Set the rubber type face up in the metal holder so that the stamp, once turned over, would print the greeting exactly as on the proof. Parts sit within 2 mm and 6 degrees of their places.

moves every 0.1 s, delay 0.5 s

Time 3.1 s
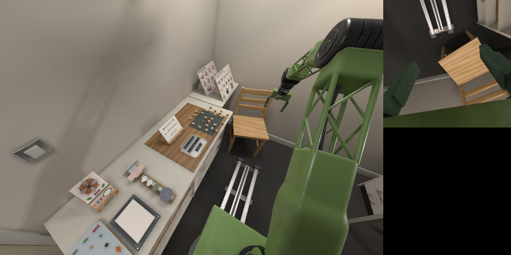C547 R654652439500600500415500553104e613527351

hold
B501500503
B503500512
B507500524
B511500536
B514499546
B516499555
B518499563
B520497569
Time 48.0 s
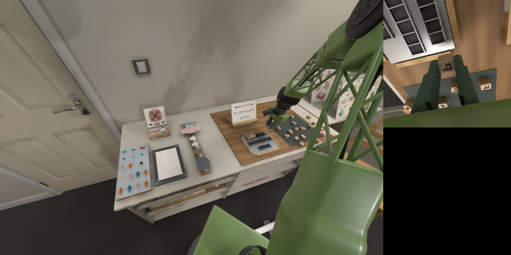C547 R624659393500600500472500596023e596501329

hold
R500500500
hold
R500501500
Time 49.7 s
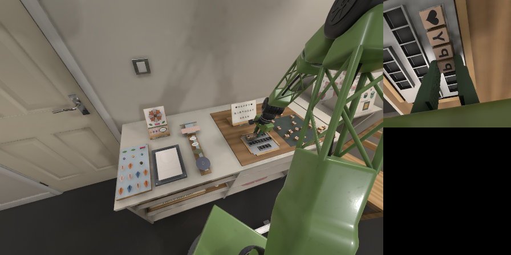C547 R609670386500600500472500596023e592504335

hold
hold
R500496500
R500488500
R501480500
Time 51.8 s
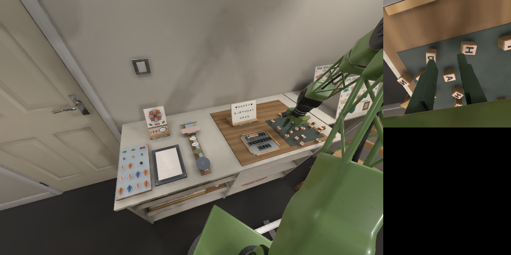C547 R662661392499600500472500596033e623512329

hold
hold
R500504500
R500509500
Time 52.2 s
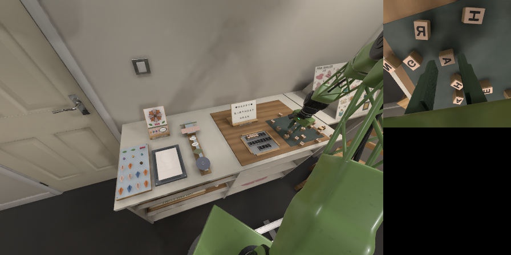C547 R671665393500600500472500596033e627515330

R500512500
R500512500
R500509500
R500505500500500500467
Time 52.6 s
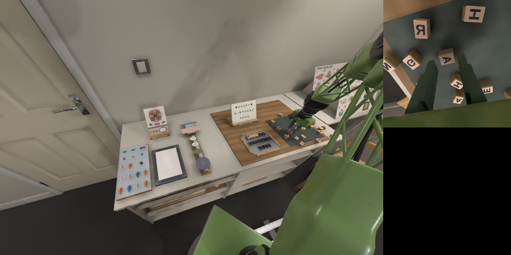C547 R671665394500600500472500596033e627515330

hold
hold
hold
R500499500
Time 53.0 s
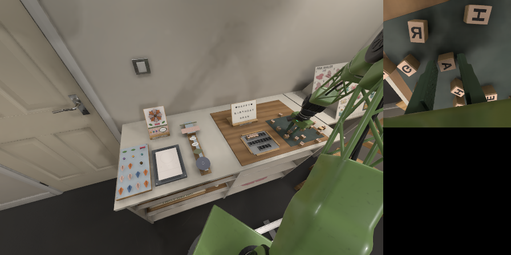C547 R671670393500600500472500596033e629518333

R500492500
R500484500
R497477500
R493475499
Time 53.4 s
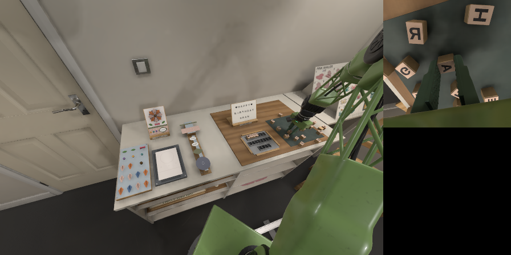C547 R671671394500600500472500596023e629518333

R482480498
R470489497
R456497496
R448498494
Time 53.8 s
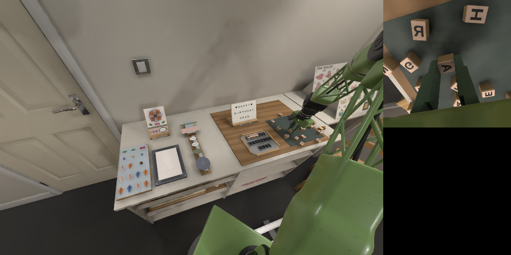C547 R670664394500600500472500596023e626515330

R444499494
R444500494
R444501494
R445501494
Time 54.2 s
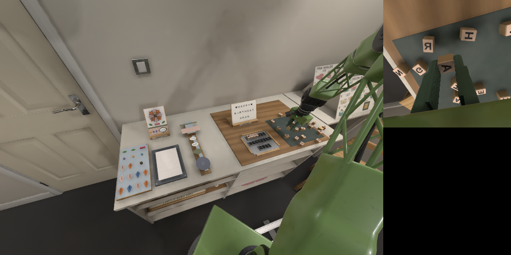C547 R658659392500600500472500596023e618508328

R453505494
R464510495
R476510497
R484507499
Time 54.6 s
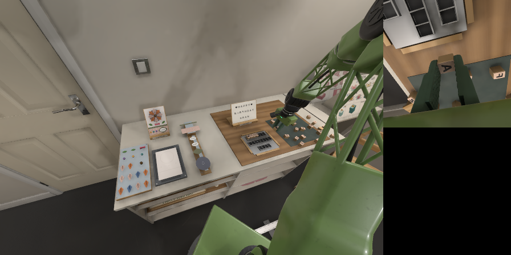C547 R633659390500600500472500596023e603502328

R493504500
R498502500
hold
hold
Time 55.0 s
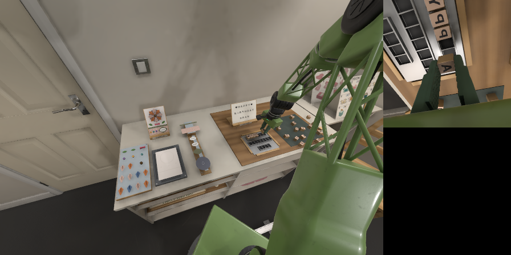C547 R616662388500600500472500596023e594501330

R500505500
R500510500
R500511500
R500508500
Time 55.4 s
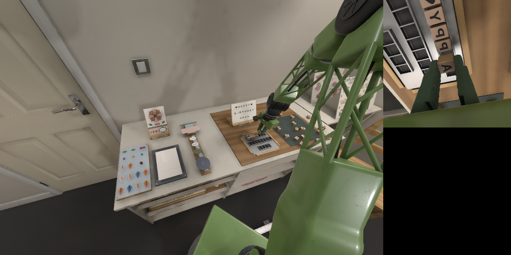C547 R614663388500600500472500596023e593501331

R500506500
R500506500
R500506500
R500506500
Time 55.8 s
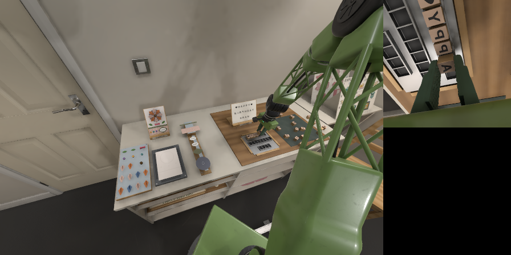C547 R614666388500600500472500596023e594503333

R500504500
hold
hold
R500501500500500500510
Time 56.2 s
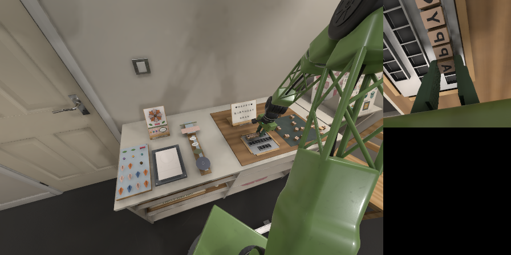C547 R614669388500600500472500596023e595505335

hold
hold
hold
R500496500
R500488500
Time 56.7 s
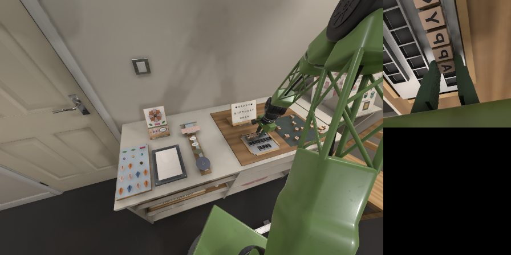C547 R614670388500600500472500596023e595505335

R501480500
R504475502500501500500
R511476504500503500500
R521485507500505500500
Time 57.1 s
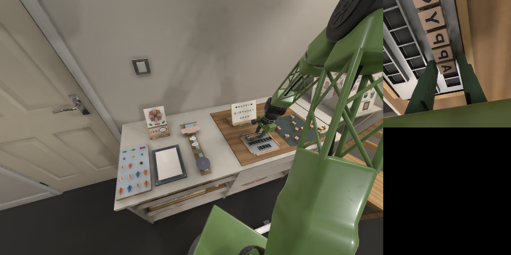C547 R614670387500600500472500596033e595505335

R534494512500507500500
R543498515500509500500
R549502518500511500500
R550507518500511500500
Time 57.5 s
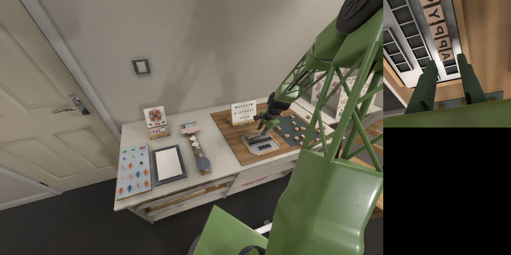C547 R616660389500600500474500597033e594500329

R546511516500510500500
R538513513500509499500
R528512510501506499500
R518509507501504500500
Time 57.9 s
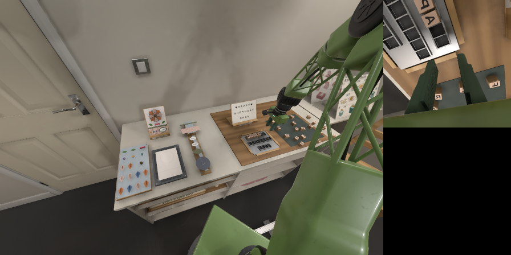C547 R634658395500600500487500599033e604504330

R510505504
R504502502500501499500
hold
hold
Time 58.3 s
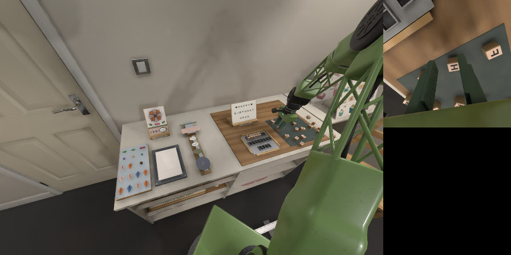C547 R651663400500600500500500600033e615512334

hold
R500505500
R500509500
R500512500
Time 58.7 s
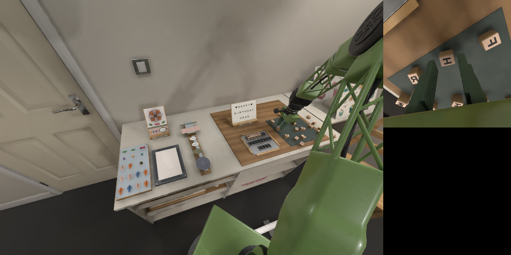C547 R654665402500600500503500600033e617514335

R500512500
R500509500
R500505500500501500467
hold
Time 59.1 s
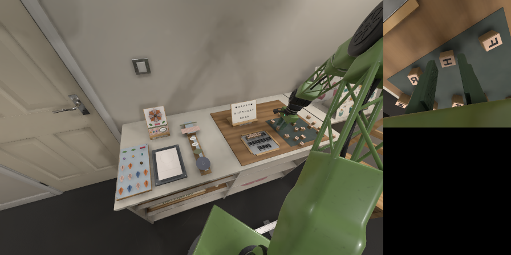C547 R654667401500600500503500600033e617515336

R500501500500500500500
hold
R500499500
R500492500
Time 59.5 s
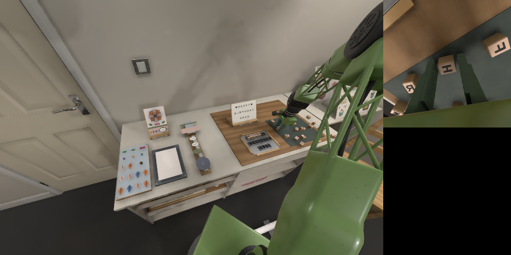C547 R654670402500600500503500600030e618517338

R500484500
R499477499500497500500
R498475499500493500500
R494480498500485500500
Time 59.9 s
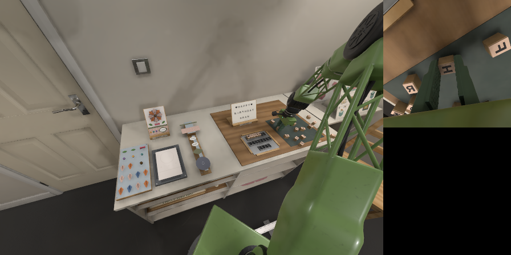C547 R654671401500600500503500600023e618517338

R491489497500476500500
R489496497500467500500
R487499495500462500500
R485501495499460500500
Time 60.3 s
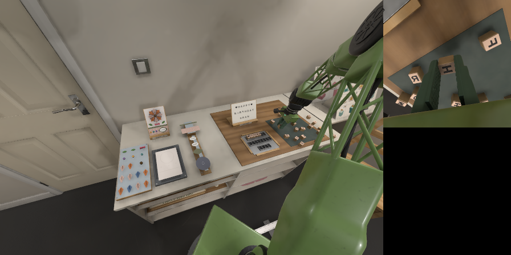C547 R653661401500600500498500600023e615512334

R485500495499459500500
R486500495500459500500
R486500494500459501500
R486500495500459500500
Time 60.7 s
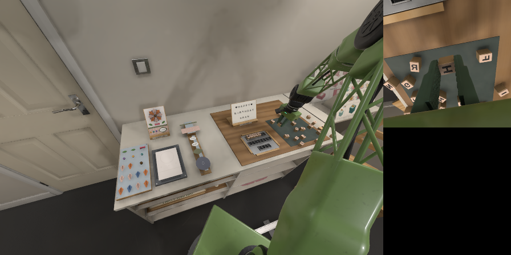C547 R649658400500600501453500588023e612509332

R486500495500460500500
R485500495500460500500
R486500495500459500500
R486500494500459500500
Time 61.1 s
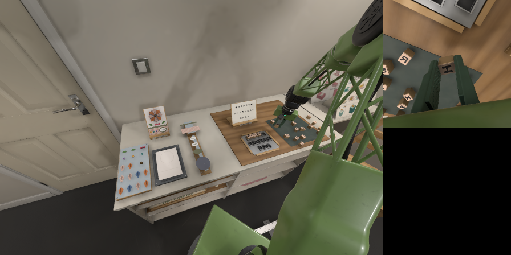C547 R643659398500600500414500550023e609507331

R486500494500459500500
R486500495500459500500
R486500495500459500500
R486499495500459500500
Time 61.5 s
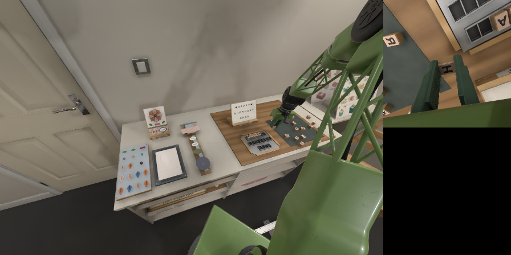C547 R636659395500600500402500483023e605505330

R486499495500459500500
R486500495500459500500
R485501495500458500500
R486504495500461500500
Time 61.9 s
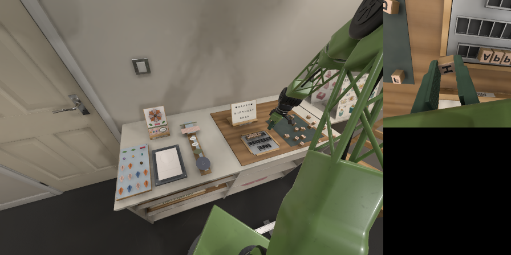C547 R630659393500600500431500428023e601503329

R489509496500467500500
R493510497500476500500
R495508498500485500500
R497505499500492500500
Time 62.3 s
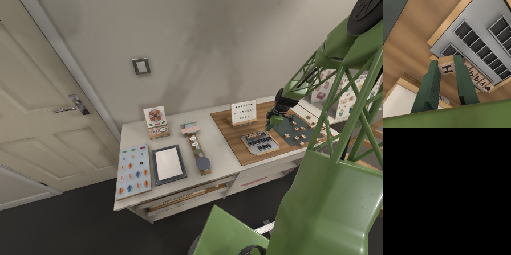C547 R623659391500600500487500401023e598501328

hold
hold
R500505500
R500510500
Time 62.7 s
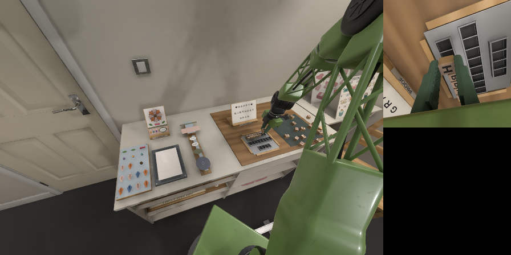C547 R620662389500600500524500403023e597502330

R500511500
R500507500
R500506500
R500506500
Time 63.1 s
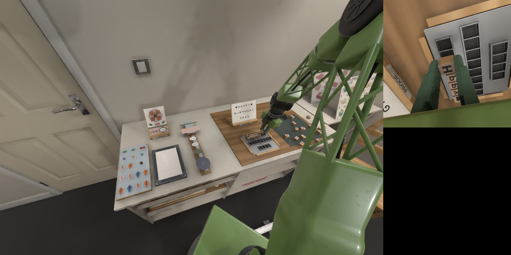C547 R619664389500600500528500404023e597503331

R500507500
R500507500
R500504500
hold
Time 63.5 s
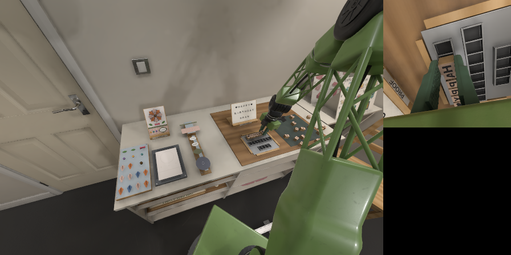C547 R619667389500600500528500404023e598505334

hold
R500501500500500500510
hold
hold
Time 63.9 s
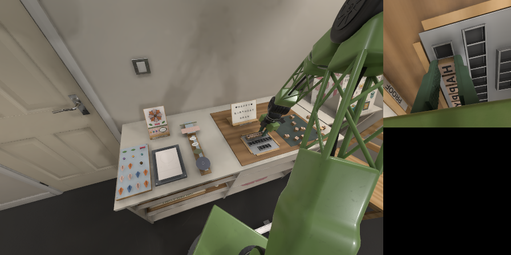C547 R619670389500600500528500404023e598506335

hold
R500496500
R500488500
R501480501
R504475501499501500500
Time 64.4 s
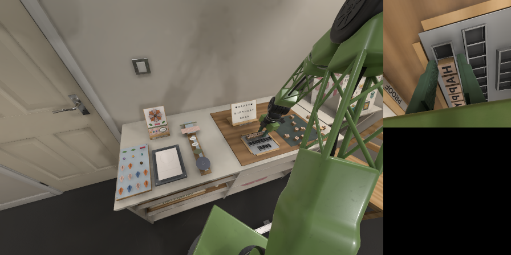C547 R619670389500600500528500404033e598506335

R513477503500505500500
R525485506500509500500
R539494511500513500500
R551498514500517500500
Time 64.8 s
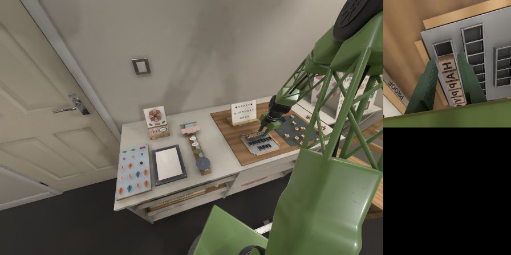C547 R619665389500600500528500404033e597504332

R558500515500519500500
R559501516500519500500
R558501516500519499500
R559500515500520499500
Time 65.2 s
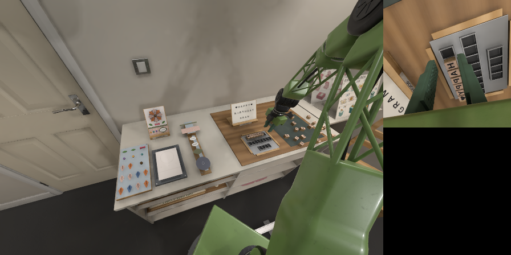C547 R630658392500600500515500401033e602502329

R559500516500520500500
R559500516500520500500
R558501516500519499500
R558501515501519499500
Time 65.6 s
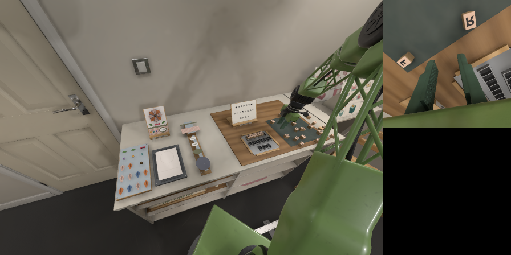C547 R652658398499600500490500401033e613508330

R559501516501520499500
R559500516500520499500
R558503516500519500500
R558507516501519500500
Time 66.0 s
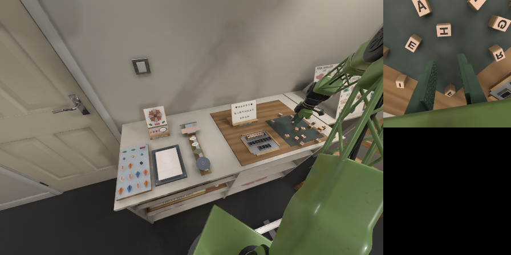C547 R679658405499600499460499408033e627518333

R553512515501518499500
R544514512500515499500
R532512509500511499500
R521510506501507499500
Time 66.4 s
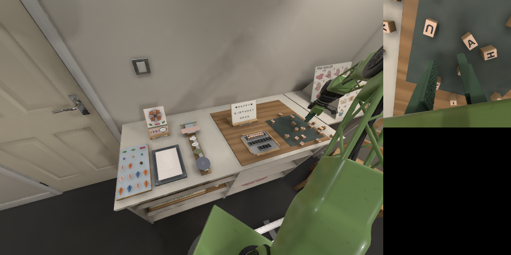C547 R708658412499600499432499427033e646534337

R511505503501504500500
R504502501500501500500
hold
hold
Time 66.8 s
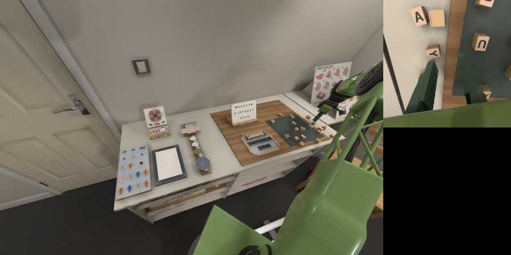C547 R726663417500600500418499443033e656548339

hold
R500504501
R500507501500501500500
R500511500
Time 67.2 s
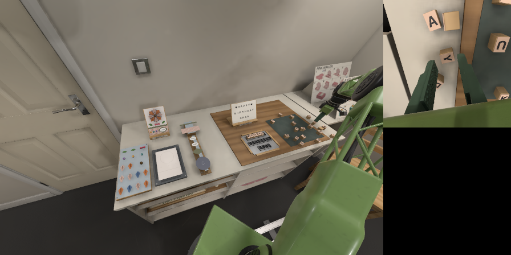C547 R731665418500600500415500447033e660554341

R499512500
R499513500
R500513500
R501509500
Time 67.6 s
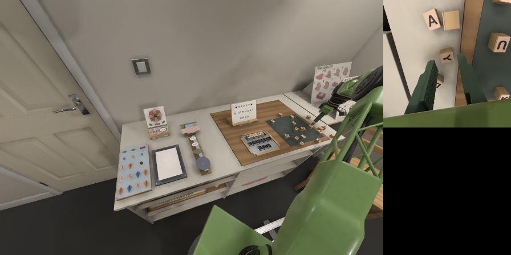C547 R731666418500600500415500448033e660555341

R500505500500500500467
hold
hold
hold
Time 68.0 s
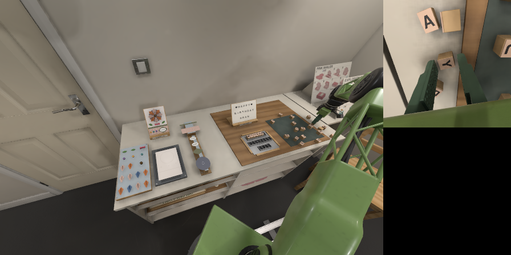C547 R731672418500600500415500448033e661557342

R500499500
R500492500
R500484500
R497476499500501500500
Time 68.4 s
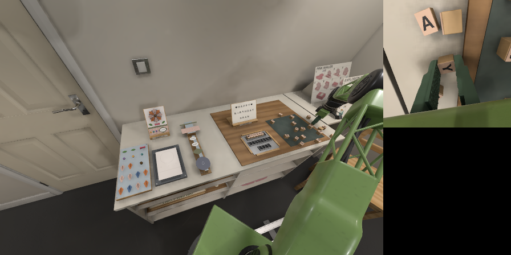C547 R731673418500600500415500448023e661558342

R492474497500503500500
R481476493500507500500
R469482488500512500500
R456490484500517500500
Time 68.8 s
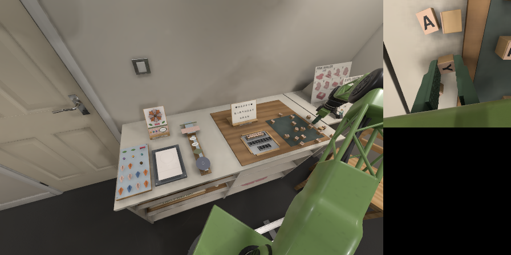C547 R731669418500600500415500448023e660556342

R446496480500521500500
R441499479499522501500
R442500479499522501500
R442500479500523501500
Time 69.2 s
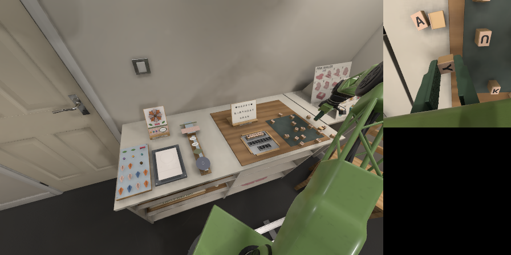C547 R722660415500600500409500458023e654544338

R442499479500523501500
R442499479499522501500
R442501479499522501500
R442500479500522500500
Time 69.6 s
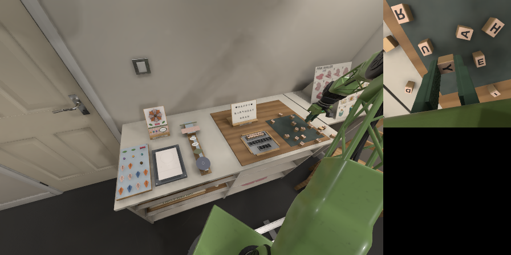C547 R698659407500600500401500489023e640527334

R442499479500523500500
R442500479499523501500
R442500479499522501500
R442500480500522501500
